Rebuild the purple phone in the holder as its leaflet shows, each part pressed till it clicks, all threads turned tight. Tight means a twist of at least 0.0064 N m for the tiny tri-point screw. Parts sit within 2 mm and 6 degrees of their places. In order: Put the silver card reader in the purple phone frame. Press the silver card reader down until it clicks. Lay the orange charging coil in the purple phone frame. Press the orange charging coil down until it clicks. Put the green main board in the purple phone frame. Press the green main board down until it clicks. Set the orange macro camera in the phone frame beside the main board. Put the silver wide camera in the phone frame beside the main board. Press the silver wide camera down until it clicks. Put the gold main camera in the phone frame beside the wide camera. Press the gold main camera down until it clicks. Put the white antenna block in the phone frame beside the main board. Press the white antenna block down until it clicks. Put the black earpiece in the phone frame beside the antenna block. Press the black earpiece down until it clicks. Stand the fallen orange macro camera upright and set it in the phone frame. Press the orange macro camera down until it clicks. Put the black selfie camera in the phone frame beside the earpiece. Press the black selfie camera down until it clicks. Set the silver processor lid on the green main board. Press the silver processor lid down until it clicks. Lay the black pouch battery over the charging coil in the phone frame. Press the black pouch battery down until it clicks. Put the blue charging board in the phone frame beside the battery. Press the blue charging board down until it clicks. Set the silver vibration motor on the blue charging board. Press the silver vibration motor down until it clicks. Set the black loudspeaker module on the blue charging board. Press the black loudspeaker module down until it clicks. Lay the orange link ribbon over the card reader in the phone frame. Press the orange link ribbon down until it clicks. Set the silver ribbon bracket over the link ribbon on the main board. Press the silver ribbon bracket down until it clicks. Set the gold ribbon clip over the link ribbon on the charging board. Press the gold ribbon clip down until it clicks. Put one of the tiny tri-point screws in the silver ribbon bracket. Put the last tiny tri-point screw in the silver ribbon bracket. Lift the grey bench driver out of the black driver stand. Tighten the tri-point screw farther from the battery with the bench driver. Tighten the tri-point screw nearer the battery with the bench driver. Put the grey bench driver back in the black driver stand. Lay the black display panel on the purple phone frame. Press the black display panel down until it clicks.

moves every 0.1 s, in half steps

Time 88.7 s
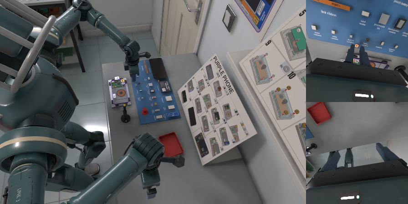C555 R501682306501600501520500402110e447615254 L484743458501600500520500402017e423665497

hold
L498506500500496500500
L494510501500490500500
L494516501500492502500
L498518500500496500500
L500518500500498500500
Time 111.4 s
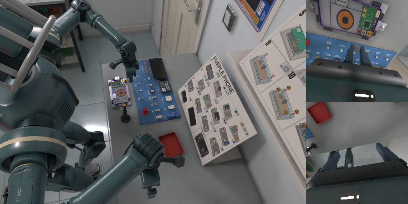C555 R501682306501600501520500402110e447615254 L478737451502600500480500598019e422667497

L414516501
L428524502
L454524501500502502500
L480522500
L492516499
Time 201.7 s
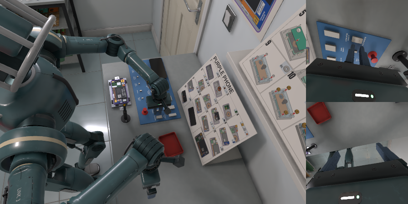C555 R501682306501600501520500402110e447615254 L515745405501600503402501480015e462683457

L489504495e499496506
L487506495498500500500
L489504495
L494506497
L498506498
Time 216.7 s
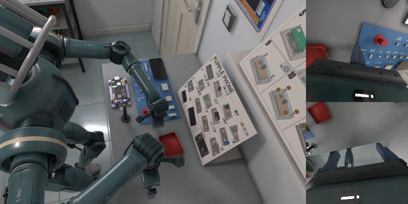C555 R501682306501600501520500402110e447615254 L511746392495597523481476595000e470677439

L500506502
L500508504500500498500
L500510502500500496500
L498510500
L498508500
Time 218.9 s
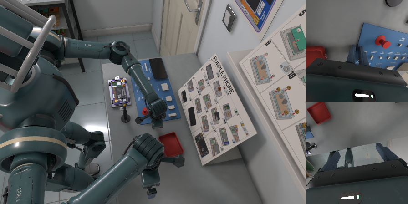C555 R501682306501600501520500402110e447615254 L511748393498597523481477595011e470678440

hold
hold
hold
hold
L500502500508500501500
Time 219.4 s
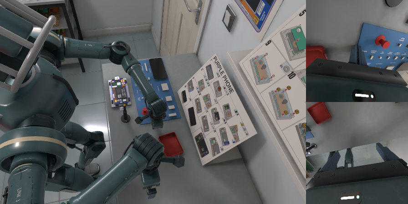C555 R501682306501600501520500402110e447615254 L511748393498597523481477595002e470678440

L500502500517500504500
L502502500519500504500
L500502500518500502500
L500502500512500501500
hold
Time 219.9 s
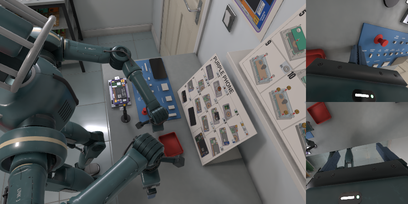C555 R500682306501600501520500402110e447615254 L511748392495593537482463591002e471678431

L500500502
L500496502
L500490500
L500486500
hold
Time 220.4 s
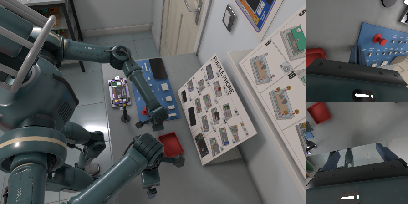C555 R501682306501600501520500402110e447615254 L511746393496593537482463591002e471677432

hold
hold
L500492500
L498484502
L491474513498500500500
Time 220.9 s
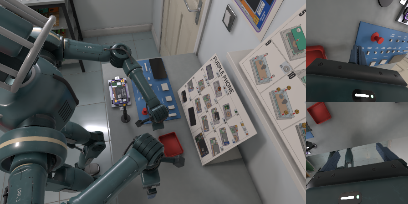C555 R501682306501600501520500402110e447615254 L510744393496593537482463591002e472676433

L481468526496500500500
L465470550492500499500
L451476570488500499500
L442486581486500499500e456484621
L436492583484498498500e444488619
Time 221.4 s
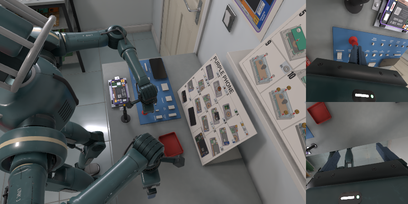C555 R501682306501600501520501402110e447615254 L498737410497596527482473594002e466671457

L434498583484498498500e432494614
L432500584484500500500e419494609
L430502582482500500500e406494602
L428500576482500498500
L423502574480500498500
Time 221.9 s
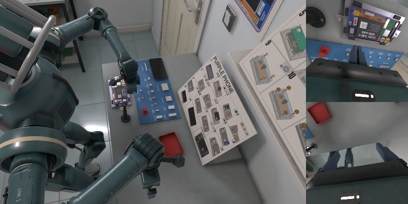C555 R501682306501600501520501402110e447615254 L481737431500599512481488597002e442669486

L423504570480500498500
L428510564480500498500
L437516553482498498500
L455522535488498499500
L474522519494500499500
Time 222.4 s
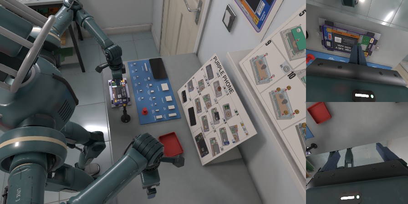C555 R500682306501600501520500402110e447615254 L463741446502600495480506598002e411667500

L491516507
L498510502
hold
hold
L500500500
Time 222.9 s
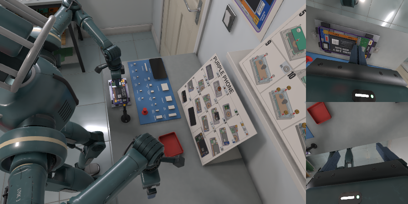C555 R501682306501600501520500402110e447615254 L463743447502600494481506598002e409667501

hold
hold
L500496500500500500495
L500490500
L502482498500508496500
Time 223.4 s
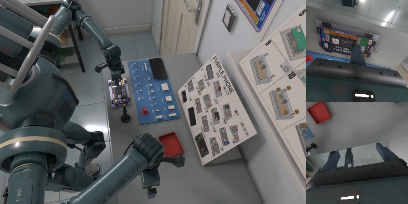C555 R501682306501600501520500402110e447615254 L463741447503600494481506598000e409667501

L504480496501516490500
L507482491502530480500
L509484487501544470500
L511490487496552464500
L512496485492554463514
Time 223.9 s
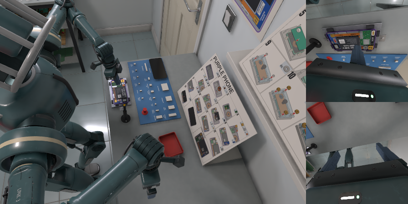C555 R501682306501600501520500402110e447615254 L465737444522597490515507599000e402665502

L512500485490556463500
L510500483488556465500
L510500483484554465500
L510500483481552468500
L511500487481548474500
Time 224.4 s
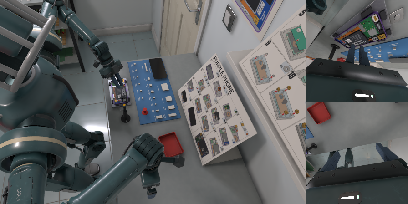C555 R500682306501600501520500402110e447615254 L468737439540582458567505574014e389663502

L511500489482542478500
L509500489482538482500
L507500489480538482500
L507502489480538482500
L507504487478538484500
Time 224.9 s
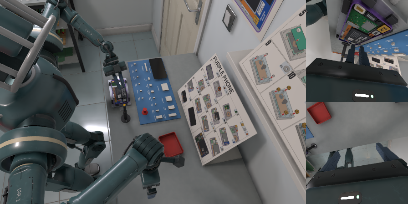C555 R501682306501600501520500402110e447615254 L470738437532565432589503545014e392665502

L507508487476540484500
L507512487474540485500
L507512489481530490500
L503510494489516495500
L500508498496508496500
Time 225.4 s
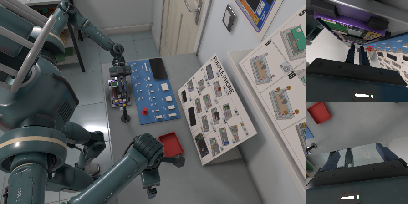C555 R501682306501600501520500402110e447615254 L471741434517550415598500520014e402672501

L500506500
L500504500
hold
hold
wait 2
L500496504510498503500
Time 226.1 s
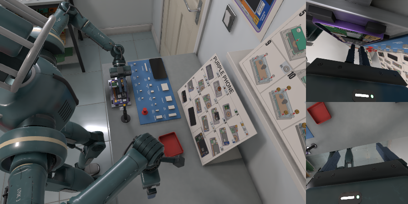C555 R501682306501600501520500402110e447615254 L471742434517550415598499519014e402673501

L499492508523500506500
L497486514541502510500
L496486519556500512500
L496490523566500513500
L497498528570500515500
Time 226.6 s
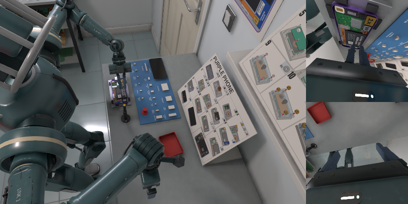C555 R500682306501600501520500402110e447615254 L470739438511581443598500518014e402666502

L499502532572500515500e556482496
L499502532572498515500e575490488
L499504532572498515500e588496481
L497508530572498515500e603498469
L499508530574500514500
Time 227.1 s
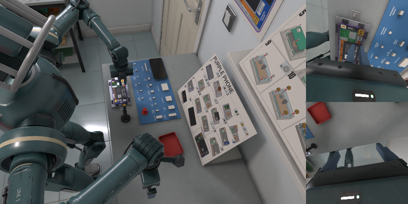C555 R501682306501600500520500402110e447615254 L470740447498600507598500520014e423664497

L499506528572500513500
L497504526570500513500
L497504524564500513500
L498502516547500511500e569508444
L499500510531500507500e548492459
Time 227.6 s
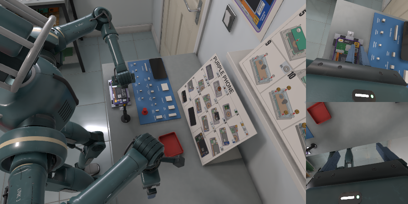C555 R501682306501600501520500402110e447615254 L470741453488578562598499520014e448667482

L499498506516500502500e526490477
hold
hold
hold
hold
L500502496488500499500
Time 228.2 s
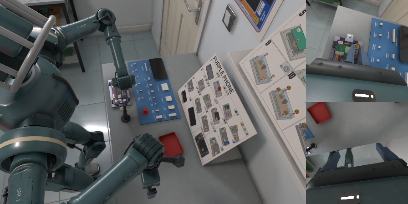C555 R501682306501600501520500402110e447615254 L469741454488573567598499519014e452665479

L501502492476500497500
L501502488459500492500
L500502482444500488500
L502500478434500487500
L503498474430500485500
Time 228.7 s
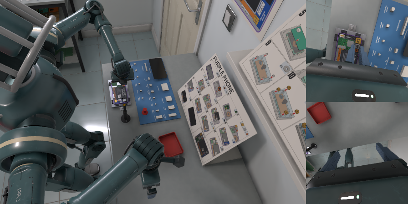C555 R501682306501600501520501402110e447615254 L470741450494595531598499520014e434663492

L501496474430500485500
L501496472430500485500
L503498470428500485500
L505500469430500485500
L505500469430500485500
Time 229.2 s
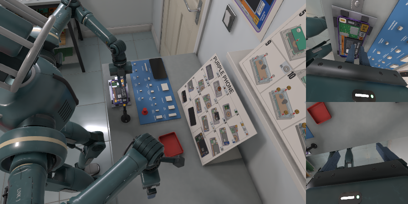C555 R501682306501600501520501402110e447615254 L470740442507593465598500520014e408664501

L503500470430500485500
L503502472434500487500
L503502476440500486500
L504504481455500489500
L503506488469500491500
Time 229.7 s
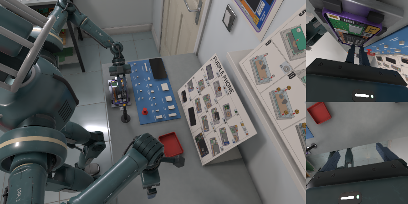C555 R501682306501600501520500402110e447615254 L471741436517559421598499520014e402670501

L501506492481502494500
L499506494490500497500
hold
hold
hold
L500500500
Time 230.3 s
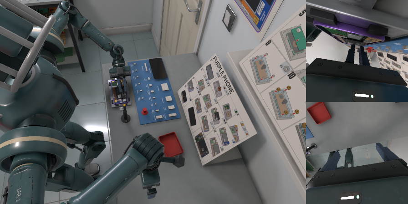C555 R501682306501600501520500402110e447615254 L471742434518550416598499520014e402672501

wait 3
L500502500
L500504502
L500504502e508500499
L500504500e508498499
hold
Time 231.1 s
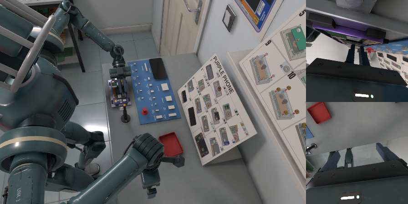C555 R501682306501600501520500402110e447615254 L471743435518550415598499520014e403672501

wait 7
L500500500
hold
hold
hold
L500500500500502500492
hold
hold
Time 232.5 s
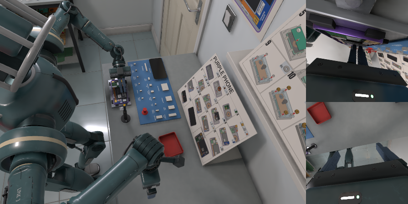C555 R501682306501600501520500402110e447615254 L471743435517550415598499519002e404672501

hold
hold
hold
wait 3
L500498500
L498496502
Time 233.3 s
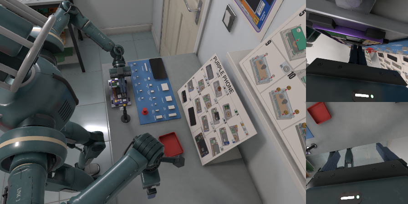C555 R501682306501600501520500402110e447615254 L471743435517550415598499519002e404672501

L498496502
L496496502
L494498505
L491500509
L487500511
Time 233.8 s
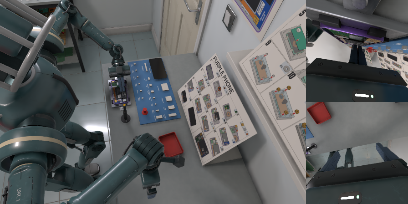C555 R501682306501600501520500402110e447615254 L470742436517550415598499519002e402671501

L489500509
L492500505
L496500502
hold
hold
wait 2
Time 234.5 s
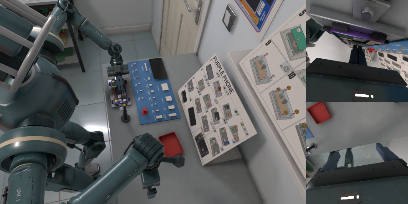C555 R501682306501600501520500402110e447615254 L468742437517550415598499519002e400670501

L502500498500500500505
L504500496500500500507
L508500495
L509500493500500500504
L509500493
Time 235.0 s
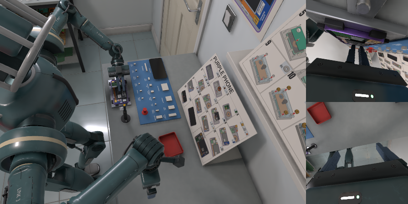C555 R501682306501600501520500402110e447615254 L469742436517550415598499519012e401671501

L509500493
L508500495
L506500495
hold
L500500500500500500503
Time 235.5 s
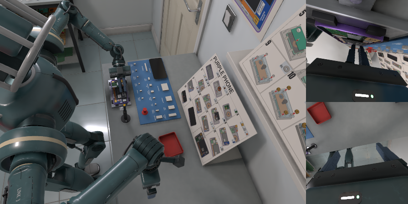C555 R501682306501600501520500402110e447615254 L471742435517550415598499519012e403672501

L500500500
hold
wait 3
L500500500502500500485
L500498500506500501500
L500498500515500504500
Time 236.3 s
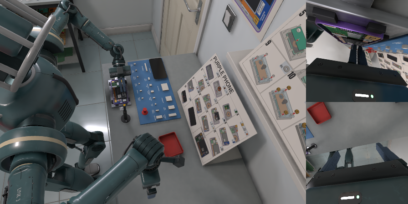C555 R501682306501600501520500402110e447615254 L471742435517554417598499519000e403671501

L500498498525500505500
L500500498537500508500
L500502500545498509500
L500502500549498509500
L502504500551500511513
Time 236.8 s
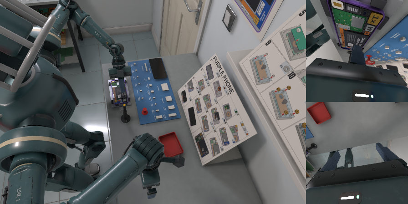C555 R500682306501600501520500402110e447615254 L471742434512582444598499519000e405666501

L502506500554500512500e561484492
L502506500556498512500
L502504502553498510500
L502504502549498509500
L502504502537500506500
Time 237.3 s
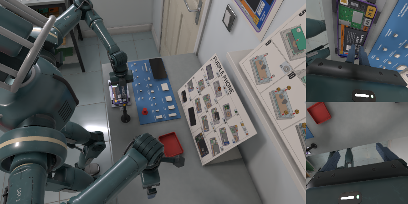C555 R501682306501600501520500402110e447615254 L471743434504599485598499520013e424663497

L502502500525500505500e548492481
L500502500
hold
L498502500500500500500
hold
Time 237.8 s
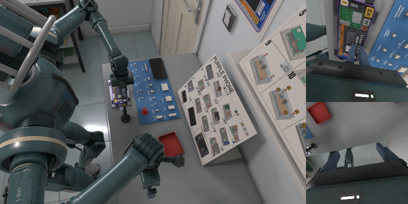C555 R501682306501600501520500402110e447615254 L471744434502600496598499520013e431662494

hold
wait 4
L500504502
L498508502
L498508500
hold
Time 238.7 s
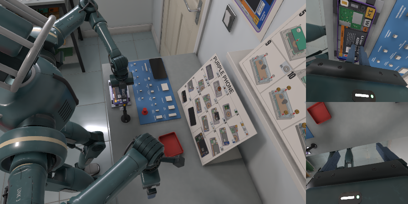C555 R501682306501600501520500402110e447615254 L471745434502600496598499520013e431663494

L500502500
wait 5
L500502500500500502493
hold
hold
hold
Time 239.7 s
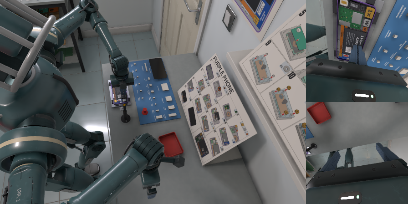C555 R500682306501600501520500402110e447615254 L471745434501600497598499520002e431663494

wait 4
L500506500
L500510500
L500516500
L498522500
hold
L496524502
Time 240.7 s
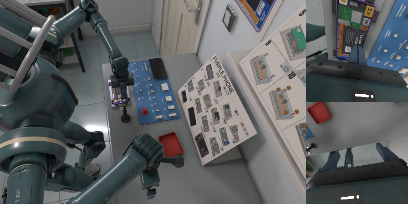C555 R500682306501600501520501402110e447615254 L472745434502600497598499520002e431663494

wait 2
L496514502
L496506502
L496502502
L496500502
L489498507
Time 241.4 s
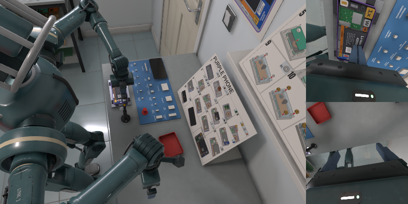C555 R501682306501600501520500402110e447615254 L471745435501600497598500520002e431663494

L479498512
L500500500
hold
hold
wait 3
L500498500
